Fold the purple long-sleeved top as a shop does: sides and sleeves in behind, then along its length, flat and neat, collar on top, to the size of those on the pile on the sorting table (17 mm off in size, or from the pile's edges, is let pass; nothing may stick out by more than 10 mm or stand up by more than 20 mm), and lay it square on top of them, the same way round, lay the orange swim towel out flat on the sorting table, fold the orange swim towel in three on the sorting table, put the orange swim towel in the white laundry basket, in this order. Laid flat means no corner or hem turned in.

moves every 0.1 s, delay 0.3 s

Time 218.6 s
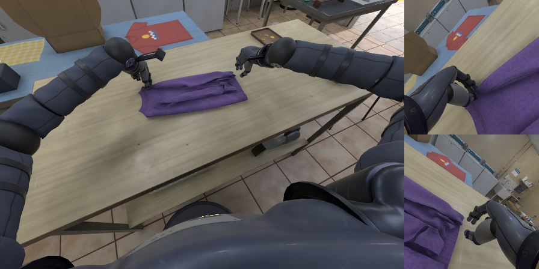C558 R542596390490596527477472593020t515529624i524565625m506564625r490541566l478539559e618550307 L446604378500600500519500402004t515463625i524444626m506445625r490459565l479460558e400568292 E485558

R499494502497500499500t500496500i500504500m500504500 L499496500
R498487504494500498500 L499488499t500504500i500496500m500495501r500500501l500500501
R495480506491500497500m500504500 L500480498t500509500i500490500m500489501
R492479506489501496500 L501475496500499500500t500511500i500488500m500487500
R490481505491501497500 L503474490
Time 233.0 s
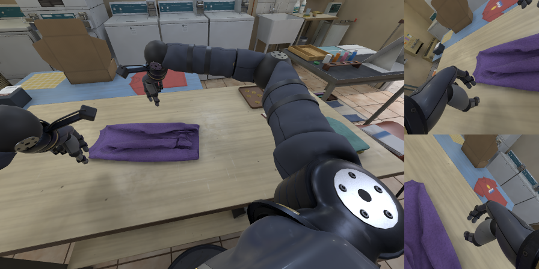C547 R466584387501600500450501586029t515525624i524569625m506569625r490541566l478539559e557542348 L422587325500600500551500414029t515475625i524431626m507431625r490459566l479460559e381565248 E467547

hold
hold
hold
hold
hold
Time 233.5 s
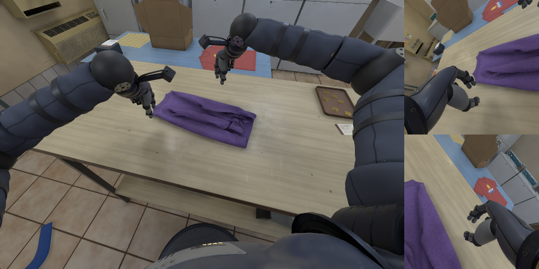C552 R521583390500600499483501599029t515525624i524569625m506569625r490541566l478539559e594540323 L459586348500600500518500402029t515475625i524431626m507431625r490459566l479460559e394563290 E488552

R492500502500502500500t500502500i500499500m500498500 L500502502501502500500t500498500i500502500m500502500
R483500504500505500500t500503500m500499500 L499504504502505500500t500495499
R473501505500507500500t501508499i500497500m500496499r500500498l501500499 L497507506502508500500t500491498i500504499m500504499r500500498l500500499
R468503506500508500500t500501500i500500501m500499500r500499500l501500500 L497508507503510499500t499500500i500501500m500501500r500501501l500501501
R467504507500509500500t500507498i500497499m500496499r500500499l500500499 L497508508504510499500t500503501
R468505507501510500500t499498501i500499500m500500501r500500501l500500501 L497508508504510499500r500500501
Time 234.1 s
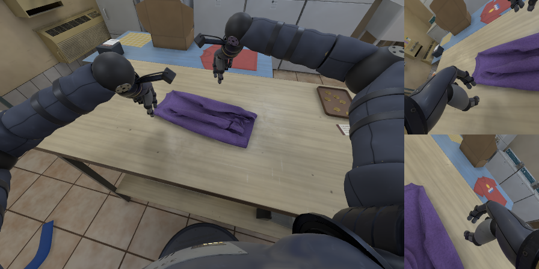C552 R517583392500600499488501599025t515527624i524568625m506568625r490541566l478539559e591540324 L459587349500600502512502401024t515472624i524433626m506433625r490459565l479460559e393564290 E488552

R469506506501510500500e463498509 L498509509504511499500m500499500
R470507506501510500500t500496501 L498509509504511499500
R470507507500509500500 L498509508504510500500
R471509506500509500500 L498508508504510500500
R472510506500510500500 L498508508504510499500
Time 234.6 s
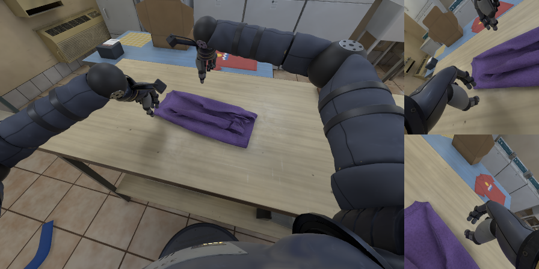C552 R502585395500600500503500600021t515530624i524566625m506566625r490540566l479539559e572540330 L458591353502600507495507400025t515473625i524433626m507434625r490460566l479461560e389567285 E488552

R472511506499511500500 L497509508503510499500
R473513506498512501500 L497508508503510499500
R474515505498512501500 L497509508504511499500
R475518506498512501500 L498509508504511499500
R477518506498511501500 L498508508504510499500
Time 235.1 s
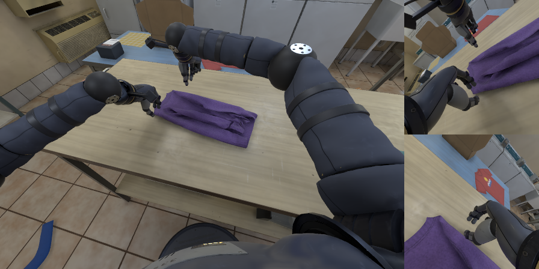C552 R485591399500600498524502597023t515528624i524566625m506566626r490540566l479539559e551542332 L457596359505599513474514404025t515473625i524433626m507433625r490460566l479461560e386570281 E488552

R482516504498509501500 L499506506503508499500
R488511503499506500500 L499504504502505500500
R495505501500503500500 L500502502501503500500
R499501500
hold
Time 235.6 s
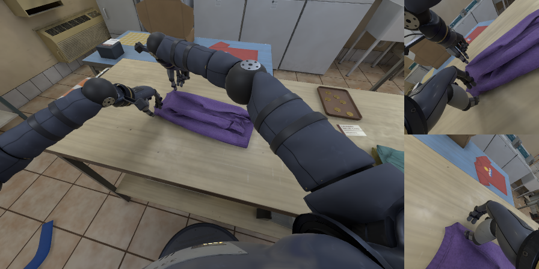C552 R474600401497600494542507590023t515528624i524566625m506566626r490540566l479539559e527548327 L456600363509598518459520411025t515473625i524433626m507433625r490460566l479461560e385573278 E488552

hold
E498499
L499500500 E483496
E455489
E421480
E390472
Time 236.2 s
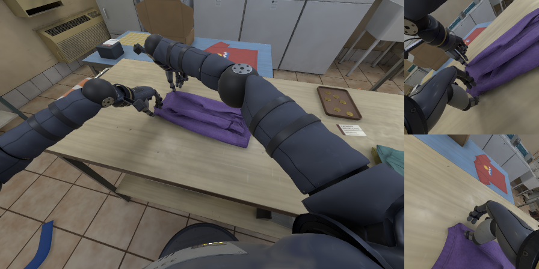C552 R473601401497600494543507590023t515528624i524566625m506566626r490540566l479539559e522549326 L456601363509598518457521412025t515473625i524433626m507433625r490460566l479461560e384573277 E488552

L501499500 E369467
E361465
E369467
E391473
E424482
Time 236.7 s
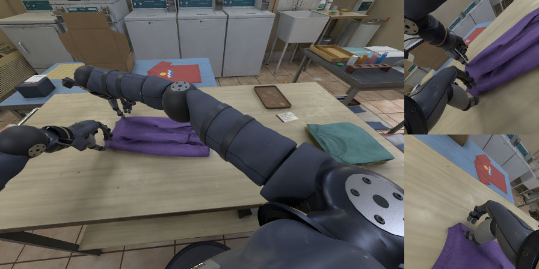C546 R407602374500600493504507600023t515528624i524566625m506566626r490540566l479539559e484551325 L407602332501598521496521402025t515473625i524433626m507433625r490460566l479461560e376575225 E464546

hold
hold
hold
hold
hold
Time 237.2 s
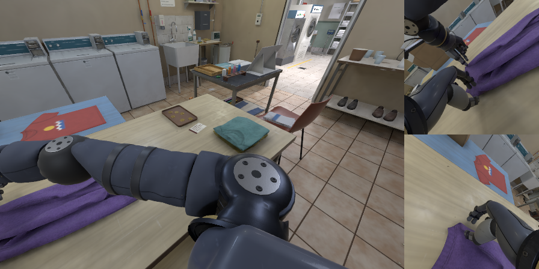C538 R348605304503600494452507587023t515528624i524566625m506566626r490540566l479539559e438553301 L369605268490598518547521414025t515473625i524433626m507433625r490460566l479461560e398577160 E433538

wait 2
E508501
E530506
E562513
E596521
E622527
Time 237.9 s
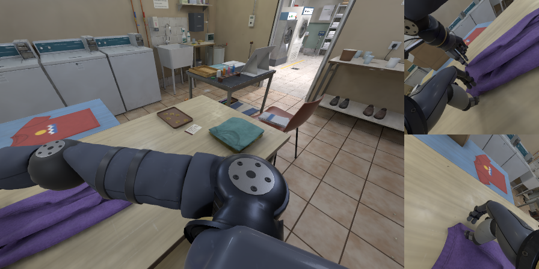C538 R347605301503600494450507586023t515528624i524566625m506566626r490540566l479539559e437553300 L369605266490598518549521415025t515473625i524433626m507433625r490460566l479461560e399577158 E432538

E635530
E633530
E617526
E587519
hold
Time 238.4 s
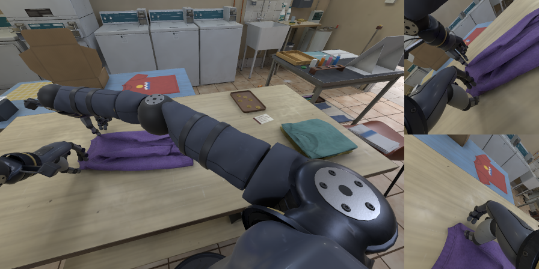C545 R408603374500600493504507600023t515528624i524566625m506566626r490540566l479539559e484551325 L408603332501598521496521402025t515473625i524433626m507433625r490460566l479461560e376575225 E464545

hold
hold
hold
hold
hold
